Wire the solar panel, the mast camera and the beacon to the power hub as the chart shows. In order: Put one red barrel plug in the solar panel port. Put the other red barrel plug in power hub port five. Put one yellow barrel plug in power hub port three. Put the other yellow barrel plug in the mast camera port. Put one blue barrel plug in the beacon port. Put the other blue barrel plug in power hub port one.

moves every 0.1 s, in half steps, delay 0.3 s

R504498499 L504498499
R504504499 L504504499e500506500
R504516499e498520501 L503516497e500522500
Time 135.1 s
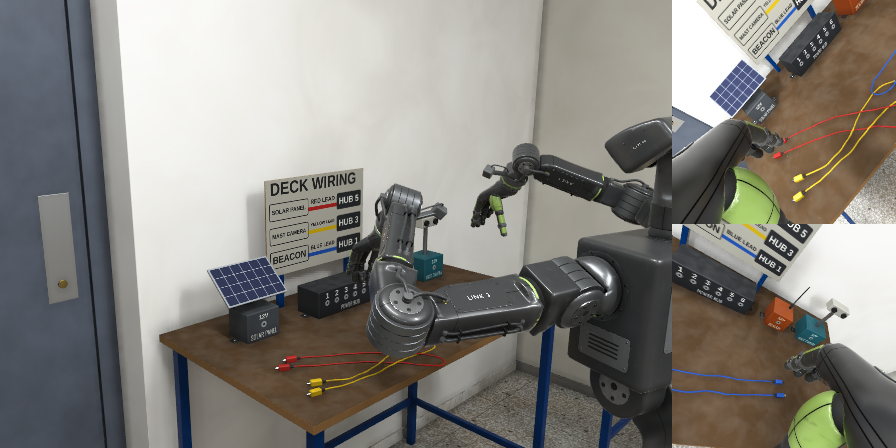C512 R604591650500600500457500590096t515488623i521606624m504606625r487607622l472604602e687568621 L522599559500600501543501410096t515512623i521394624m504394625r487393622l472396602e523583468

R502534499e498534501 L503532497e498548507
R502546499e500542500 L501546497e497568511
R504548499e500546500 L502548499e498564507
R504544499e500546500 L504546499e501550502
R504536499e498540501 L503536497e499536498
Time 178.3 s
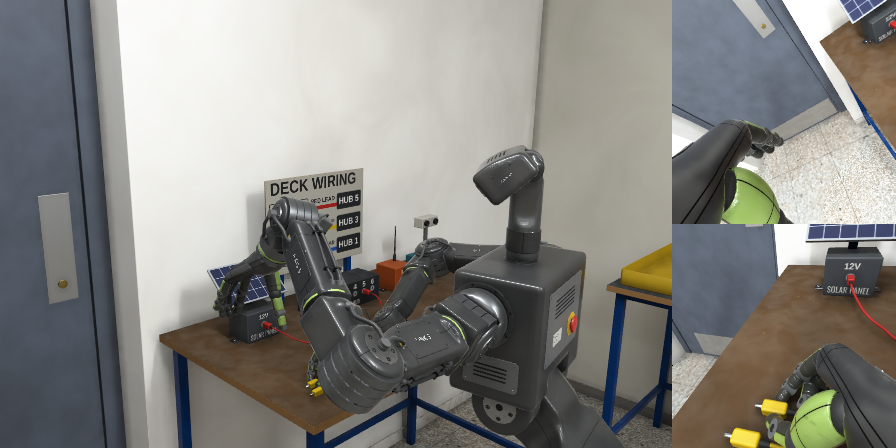C512 R488665576451576458434500575003t517534622i517559623m506544571r490541563l479539557e567609641 L463598509500600500579500439096t515512623i521394624m504394625r487393622l472396602e506585432

Rt499502500i500498500m500500497l500500498
Ri500496499m500500497r500501497l500501498
Rt500503500m500500497l500501498
Rm500501498
R503494501t500503499r500501499l500501499
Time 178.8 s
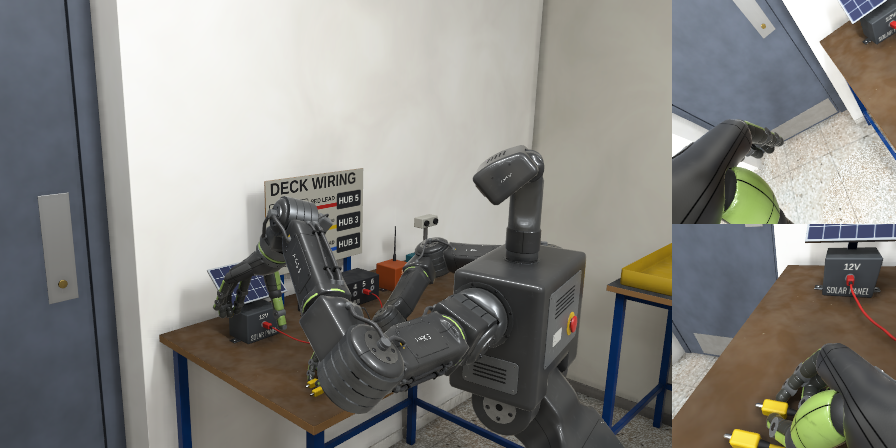C512 R488665577451576458434500576003t516534623i516560624m506544567r490540559l479540554e567609641 L463597509500600500579500439096t515512623i521394624m504394625r487393622l472396602e506585432

R502476499t500505499i501494499e496478499
R502452499t500504499i501496499r500501499
R503434503501502502500
R506428513500506500500t500505499i501495499
R514434533500514500500i500495499
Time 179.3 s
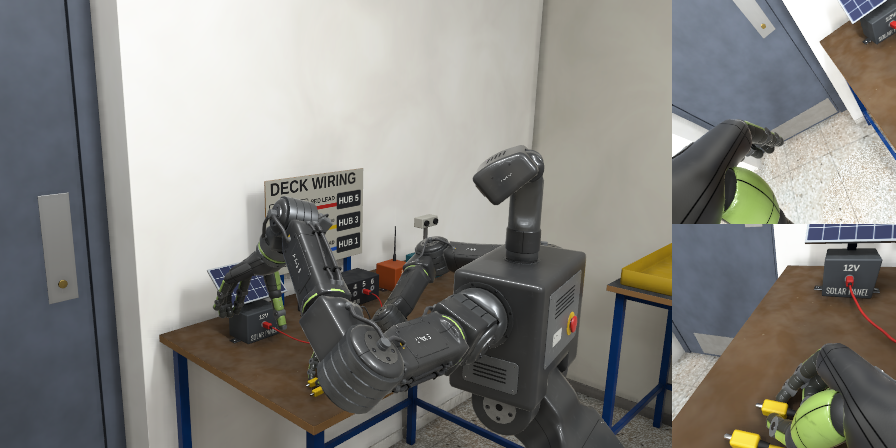C512 R488663577451576458434500576003t516534623i516560624m506545564r490542557l478542552e567607641 L462598510500600500579500439096t515512623i521394624m504394625r487393622l472396602e506585432

R523448556500524500500
R529470573500532500500t500506499i501494498
R531490580500536500500t500507498i501492497
R532500582501536502500t500509497i501490497m500500499
R532500582501536502500t501511496i502489496r499501500
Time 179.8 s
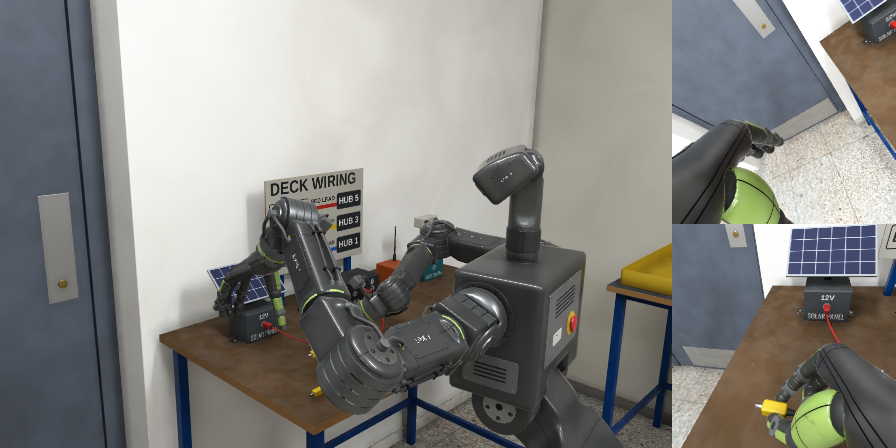C512 R491647584447576463443500582003t516534623i516560625m506545564r490542556l478542551e570596644 L463598509500600500579500439096t515512623i521394624m504394625r487393622l472396602e505585432

R532500582500538500500t500506498i501494498r499501499l500500499e526494515
R532500582500538500500t500504499i501495499r500501500e526494515
R531500580500538500500t501506499
R532500582500538500500t501505499m500500501l501500501
R530500583500536500500t501506498i501494498
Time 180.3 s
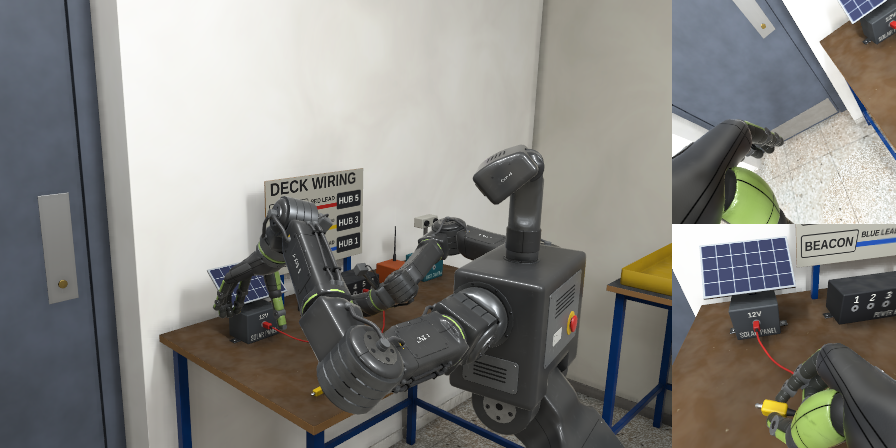C512 R498646607437576483474500596002t516535623i516559624m507545563r490543556l478542551e579596650 L463598510500600500579500439096t515512623i521394624m504394625r487393622l472396602e505585432

R529500581500536500500t500506498i501493498
R531500580500538500500
R531500580500538500500
R529500581500536500500
R530500583500536500500
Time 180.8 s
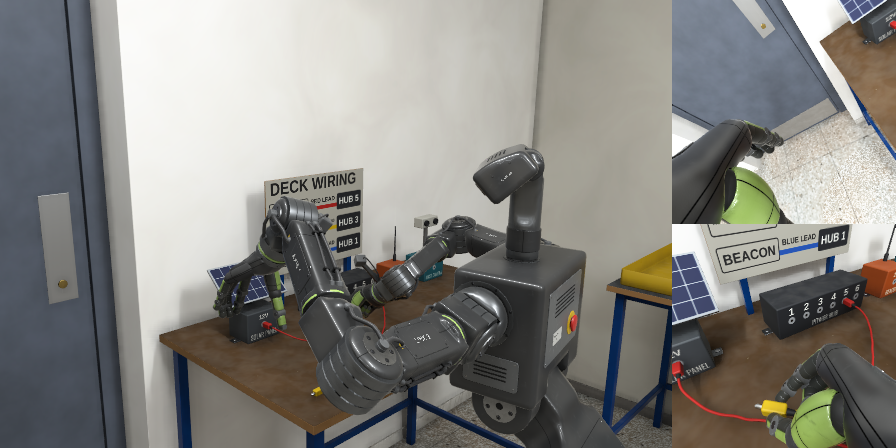C512 R505647630435576505508500600003t516534624i516559625m507545563r490543557l478542551e587597654 L463597510500600500579500439096t515512623i521394624m504394625r487393622l472396602e505586432

R530500583502536499500e514488504
R529498581502536499500e507478502
R527498582500538500500t501507498i501493498e504486501
R528498584500538500500
R530502583500538500500r500499500
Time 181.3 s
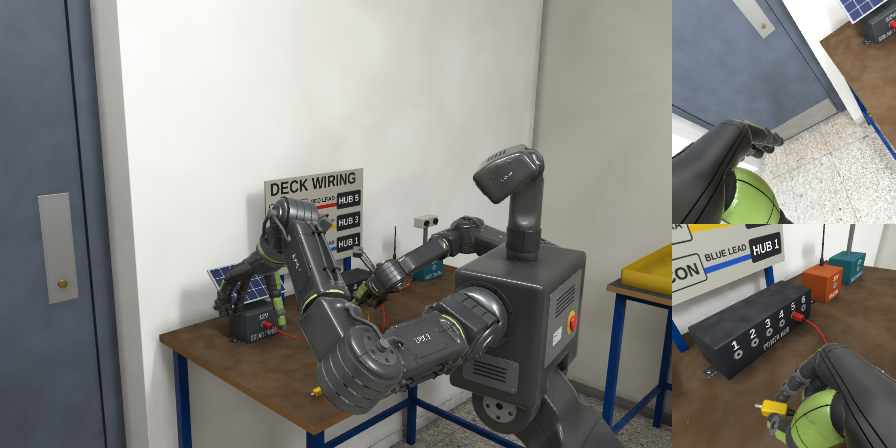C512 R513647653441576527541500591003t516534624i516559625m507545563r490543557l478542551e593597657 L463597510500600500579500439096t515512623i521394624m504394625r487393622l472396602e505586432

R525504582501536502500
R515514575500530500500
R504524566500522500500
R493532546
R487530527t501509498i501491497
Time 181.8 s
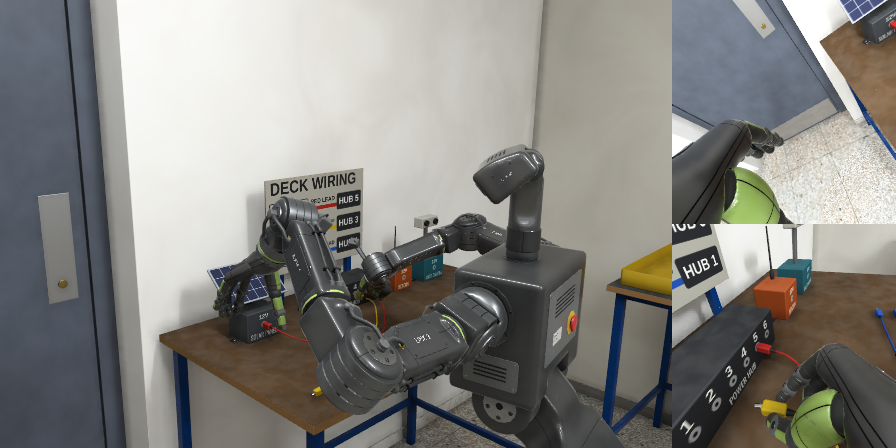C512 R520648676454576545570500571003t517534624i516559625m507545563r490543557l478542552e594596657 L462597510500600500579500439096t515512623i521394624m504394625r487393622l472396602e505586432

R491518511t501511497i501489496m500500499r500501499
Rt501509498i501491497l500500499
Rt500506498i501494498
hold
Rm500500501l500500501
